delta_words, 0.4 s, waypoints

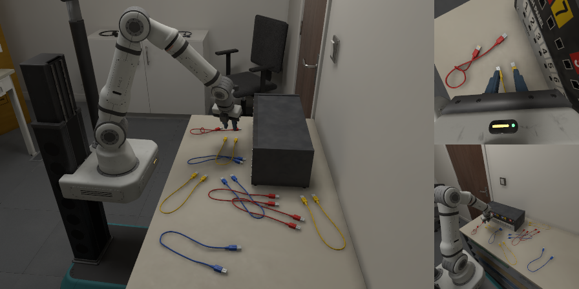R 48 671 1284, 15 91 38, 91 2 -41, 30. Base. Camera 745, -1 51 86, 100 1 0

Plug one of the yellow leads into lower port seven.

R right 18 down 17 near 7 tipaway 3 ccw 6 tipright 2
